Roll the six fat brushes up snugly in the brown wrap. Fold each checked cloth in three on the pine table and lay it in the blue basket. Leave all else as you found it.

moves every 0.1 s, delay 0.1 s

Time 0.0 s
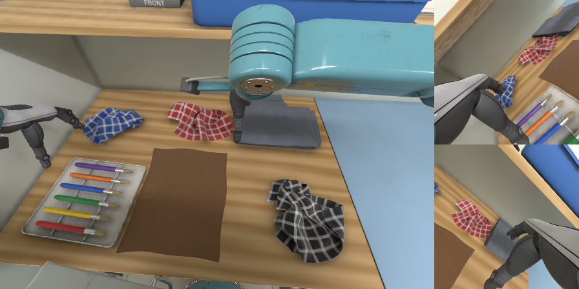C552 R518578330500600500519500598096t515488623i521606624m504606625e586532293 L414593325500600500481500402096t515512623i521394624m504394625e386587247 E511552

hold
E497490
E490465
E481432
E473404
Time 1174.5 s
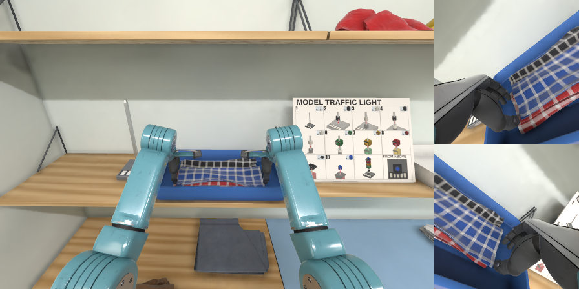C526 R545593387500599512521489597038t515520624i521573626m504574625e553585297 L469593388500599512522512403038t515479624i521427626m504426626e459584297 E500526

R503495500 L497495500501500501500
R503496500i500501500m500501500 L497495500t500501500i500499500m500499500
R503495500501500500500e497498500 L497495500501500500500
R503495500 L497496500
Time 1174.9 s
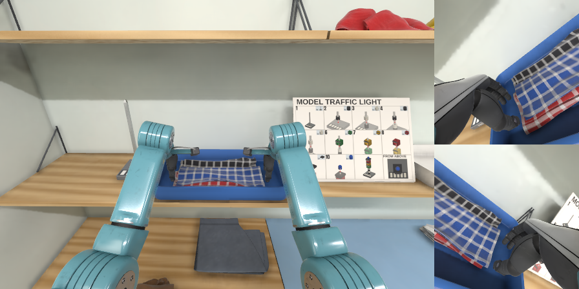C526 R547591387500599513521487597040t515520624i521574626m504574625e553585297 L468591388500599513522513403040t515480624i521426626m504426626e459584297 E500526

R502495500501500500500 L497496500501500500500
R501494500501500500500 L498495500502500500500
R501494500502500500500 L500494500
R500494500502500500500 L500494500502500500500
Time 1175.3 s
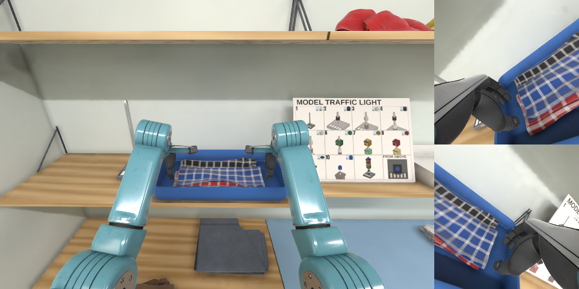C526 R547588388500599515521485597040t515520624i521574626m504574625e553585298 L467589388500599515522515404040t515481624i521426626m504425626e459584297 E500526

R500495500502500500500 L500494500
R500494501502500500500 L499495500502500500500
R501494501502500500500 L499494500
R501494500502500500500 L500494500502500500500
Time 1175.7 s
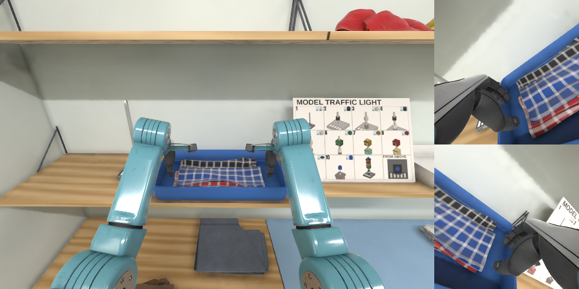C526 R547586388500598518521483596040t515520624i521574626m504574625e553585298 L467586388500598518522517404040t515481624i521426626m504425626e459584298 E500526

R500494500502500500500 L500494500502500500500
R500495500 L500495500502500500500
R500494500502500500500 L499494500
R500494500502500500500 L499494501502500500500
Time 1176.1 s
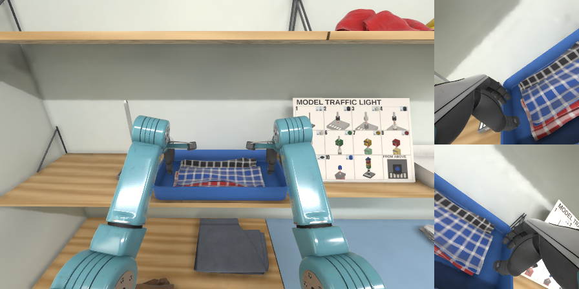C526 R548584388500598520521480596040t515520624i521574626m504574625e553585298 L467584388500598520522520404040t515481624i521426626m504425626e459584298 E500526

R500495500502500500500 L500494501502500500500
R500494501502500500500 L500495500502500500500
R500495501 L500495500
R500497500 L500497500501500500500
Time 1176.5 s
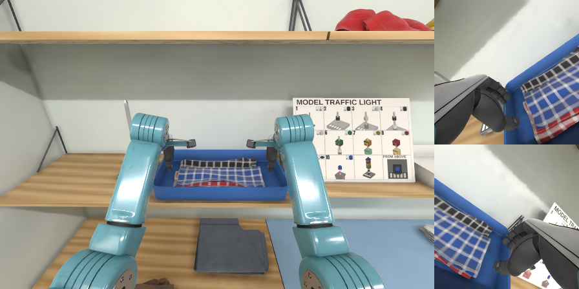C526 R548581388500597523521478595040t515520624i521574626m504574625e553584298 L467581388500597523522522405040t515481624i521426626m504425626e459584298 E500526

hold
hold
hold
R501498499502501500500 L499498499501499500500
R501495498503501500500 L499496498503499500500
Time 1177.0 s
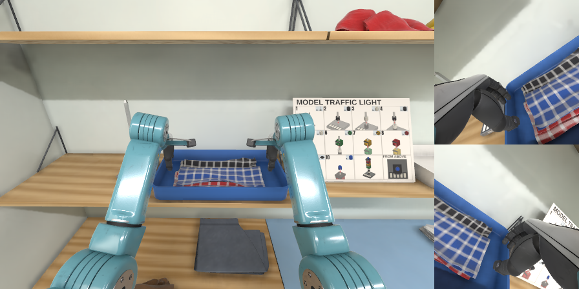C526 R548581388500597524522477595040t515520624i521574626m504574625e553585298 L467581388500597524522524405040t515481624i521426626m504425626e459584298 E500526

R501492496505501501500e504506498 L499492496505498499500e495506498
R501490495506502501500t500498500i500502500m500502500e506508497 L498489494506498499500t501502500i500498500m500498500e493508498
R501488493508503500500t500496500i500503500m500503500e507509496 L498488492507498499500t501504500i500496500m500497500e492509496
R501487491508503500500t500498500i500502500m500502500e507510495 L498487490508497499500t500502500i500498500m500498500e492511495
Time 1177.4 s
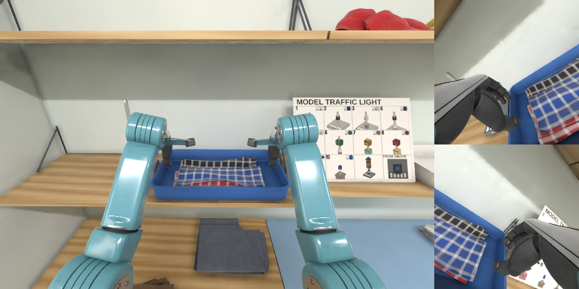C526 R548576386500595533525468592043t515518624i521576626m504576625e555588296 L466576386500595532525531408044t515482624i521424626m504424626e456587296 E500526

R502487488508502501500t500494500i500505500m500505500e508511494 L497487487509497499500t500506500i500495500m500495500e491512494
R503489485508502501500t500498500i500502500m500502500e509513493 L496489485508498499500t500502500i500498500m500498500e490513493
R504489483508502501500t500493500i500507500m500507500e510514491 L495490482507499499500t500507500i500493500m500493500e489513492
R504491480507501501500t500498500i500502500m500502500e510514490 L496491479507499500500t500502500i500498500m500498500e488514491
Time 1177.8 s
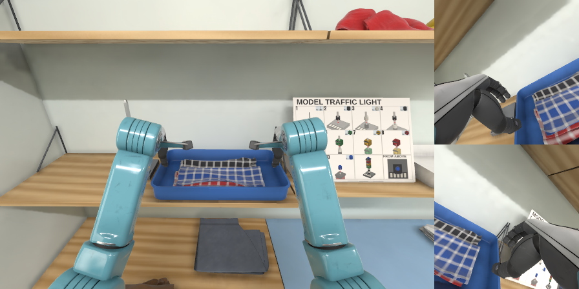C526 R549571381500590544528458586052t515514624i522580626m504580626e558593293 L465571380500590544528542414052t515487624i521420626m504420626e452592293 E500526

R505493478507501500500t500493500i500506500m500506500e510515490 L495492478507499500500t500507500i500494500m500494500e488514491
R505494476506501500500t500498500i500501500m500501500e509515489 L495494477506499499500t500502500i500498500m500498500e488514490
R505495475506501500500t500493500i500507500m500507500e508514488 L494496476505499499500t500507500i500493500m500493500
R505496475506500500500t500498500i500502500m500502500 L494496475505500500500t500502500i500498500m500498500
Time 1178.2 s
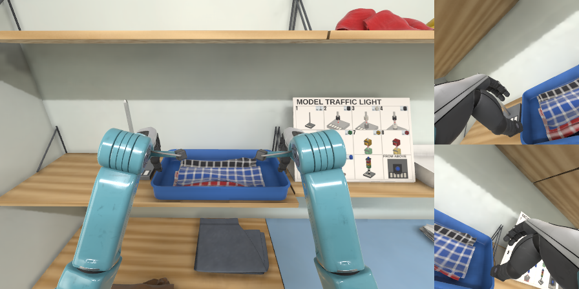C526 R551568371500585553529449581062t515508625i522585626m504585626e562599288 L462568370500585552530550419063t515492624i521414626m504414626e447598289 E500526

R506498475505500500500t500493500i500507500m500507500e512513488 L493497475505500500500t500507500i500494500m500493500e486513489
R506498475504500500500t501497500i500503500m501503500e514511489 L493498475505499500500t500503500i500498500m500498500e482511489
R505499476504500500500t501492500i499508500m501508500e511511488 L493500476504500500500t500508500i500493500m500493500
R505500476504500500500t500497500i499503500m500503500e508511487 L493501476503500500500t500503500i500497500m500497500
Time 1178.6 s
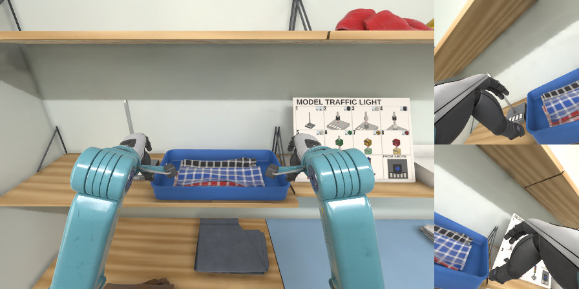C526 R554567360500581559529443577074t515502625i521592626m504592626e567605283 L460567360500581559530556423074t515498625i522409626m504409626e441604284 E500526

R505501477503500500500t500492500i500507500m500507500e512509489 L493501478503500500500t500507500i500493500m500493500
R504500480503500500500t500496500i500503500m500504500e513507491 L495500481503500500500t500503500i500496500m500496500e487507490
R503501485t500492499i500507499m500509499e509505492 L496500486502500500500t500508499i500492499m500492499e488504494
R502500491501500500500t500492498i500508498m500509499 L497500491501500500500t500509498i500491498m500490499e493503495
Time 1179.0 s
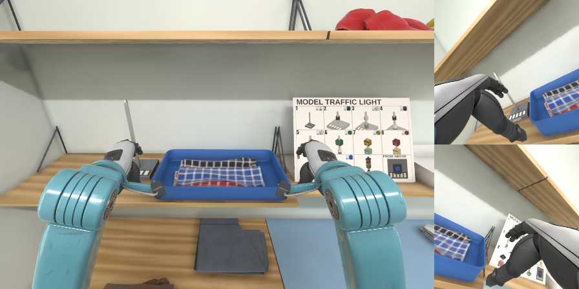C526 R556567351500578563529440574092t515493624i521600625m504601625e572608278 L457567351500578562530560425092t515506624i522400625m504400625e437607279 E500526

R501500496 L499500496
Rm500504500 L500500499
hold
hold
hold
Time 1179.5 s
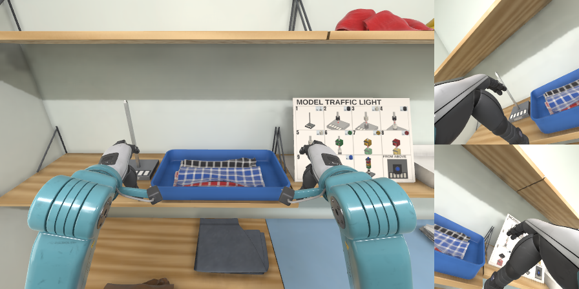C526 R556567351500578563529440574096t515488623i521605624m504607625e572609278 L457567351500578563530560425096t515512623i522394624m504393625e436607279 E500526

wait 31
B494500500
B483500500
L500499497 B470500500
B458500500
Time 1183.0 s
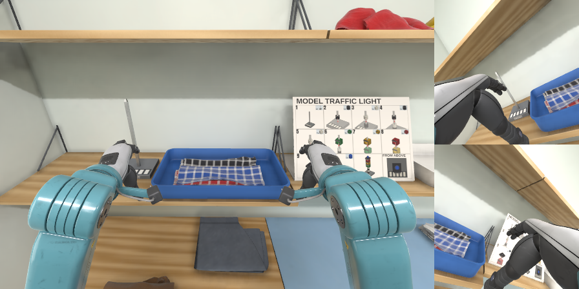C526 R556567351500578563529440574096t515488623i521605624m504607625e572609277 L457568351500578562530559425096t515512623i522394624m504393625e436607278 E500526

B448500500
B442500500
B441500500
B442500500
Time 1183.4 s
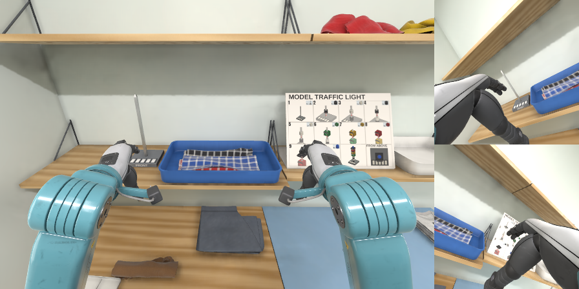C526 R556567351500578563529440574096t515488623i521605624m504607625e572609274 L457567351500578563530560425096t515512623i522394624m504393625e436607275 E500526

B447500500
B455500500
B465500500
B477500500
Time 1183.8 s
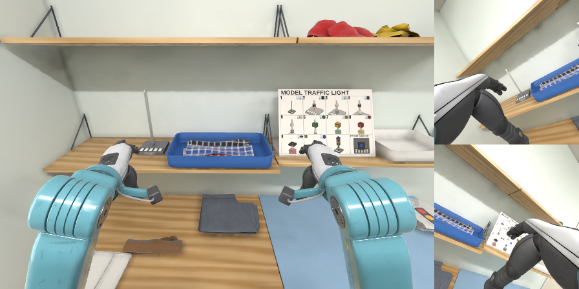C525 R556567351500577563529439574096t515488623i521605624m504607625e572609277 L457567351500578563530560426096t515512623i522394624m504393625e436608278 E500526

B491500500
hold
hold
hold
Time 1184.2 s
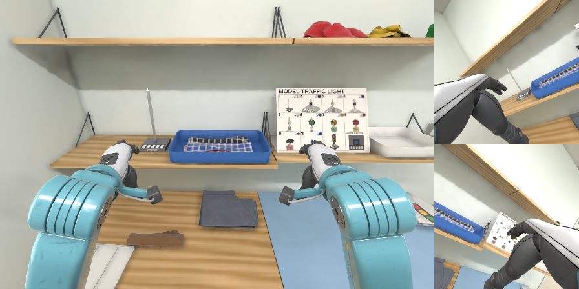C526 R556567351500578563529440574096t515488623i521605624m504607625e572609278 L457567351500578563530560425096t515512623i522394624m504393625e436608279 E500526

hold
hold
hold
hold
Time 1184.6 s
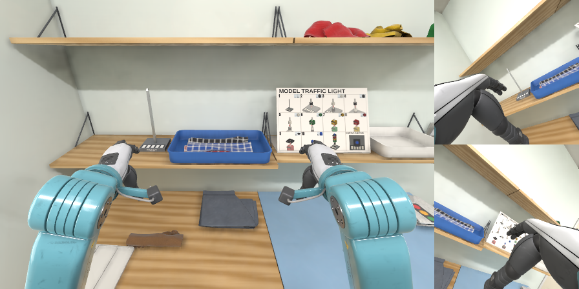C526 R556567351500578563529440574096t515488623i521605624m504607625e572609278 L457567351500578563530560425096t515512623i522394624m504393625e436607279 E500526

hold
E500502
E500515
E500537
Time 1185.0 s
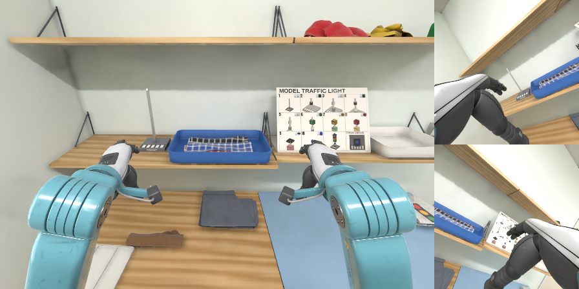C527 R556567351500578563529440574096t515488623i521605624m504607625e572609278 L457567351500578563530560426096t515512623i522394624m504393625e436607279 E500527

E500554
E500554
hold
hold
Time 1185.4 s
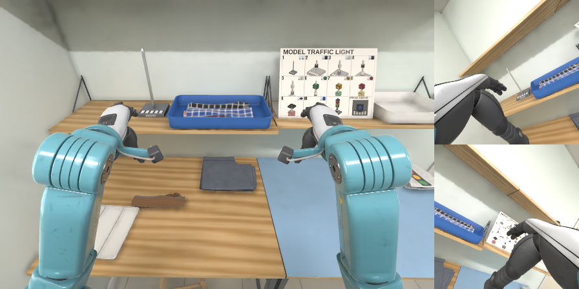C539 R556563352500578563529440574096t515488623i521605624m504607625e572604279 L457563352500578563530560425096t515512623i522394624m504393625e436603280 E500539

hold
hold
hold
hold
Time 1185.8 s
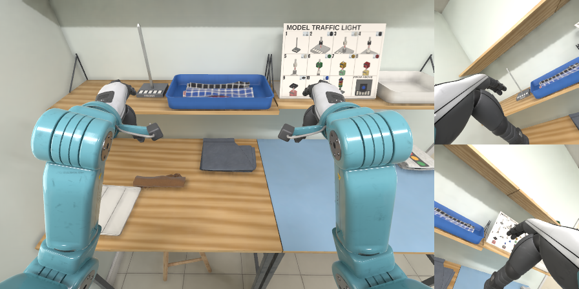C540 R556562352500578563529440574096t515488623i521605624m504607625e572604279 L457562352500578563530560425096t515512623i522394624m504393625e436603280 E500540

hold
hold
hold
hold
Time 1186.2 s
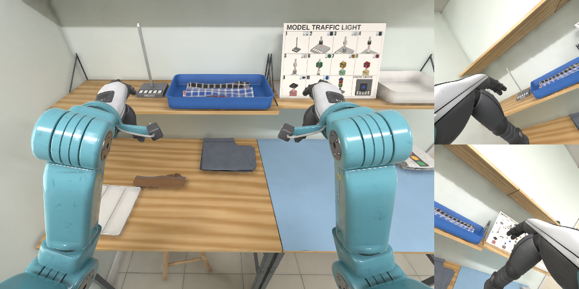C540 R556562352500578563529440574096t515488623i521605624m504607625e572604279 L457562352500578563530560425096t515512623i522394624m504393625e436603280 E500540

hold
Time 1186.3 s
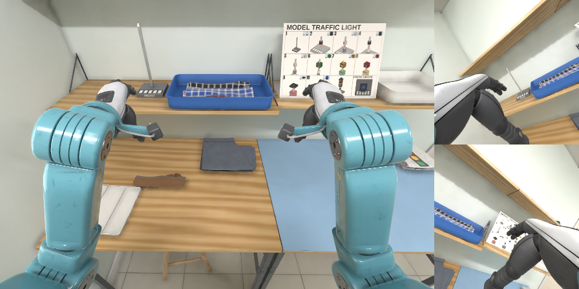C540 R556562352500578563529440574096t515488623i521605624m504607625e572604279 L457562352500578563530560425096t515512623i522394624m504393625e436603280 E500540

hold
hold
hold
hold
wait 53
done
